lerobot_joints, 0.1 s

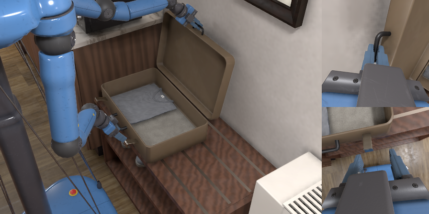R joints -56 -21 96 -32 -60 69, 316 -47 205, 55 0 -84, -1 -100 0, 60. L joints -1 57 34 10 -47 -97, 874 168 502, 69 -14 -71, -71 2 -70, 10. Torso joints 758. Camera -151 -1255 1451, 38 66 -65, 87 -50 -1
{"right_j1.pos": -56.1, "right_j2.pos": -20.6, "right_j3.pos": 95.6, "right_j4.pos": -31.9, "right_j5.pos": -59.5, "right_j6.pos": 69.4, "right_grip.pos": 64, "left_j1.pos": -1.4, "left_j2.pos": 56.5, "left_j3.pos": 34.2, "left_j4.pos": 10.1, "left_j5.pos": -46.9, "left_j6.pos": -97.0, "left_grip.pos": 10, "t1.pos": 758.3}

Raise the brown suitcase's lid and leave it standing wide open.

{"right_j1.pos": -55.9, "right_j2.pos": -20.4, "right_j3.pos": 95.5, "right_j4.pos": -31.8, "right_j5.pos": -59.4, "right_j6.pos": 69.1, "right_grip.pos": 64, "left_j1.pos": -1.4, "left_j2.pos": 57.2, "left_j3.pos": 32.4, "left_j4.pos": 10.0, "left_j5.pos": -45.2, "left_j6.pos": -96.6, "left_grip.pos": 25, "t1.pos": 758.4}
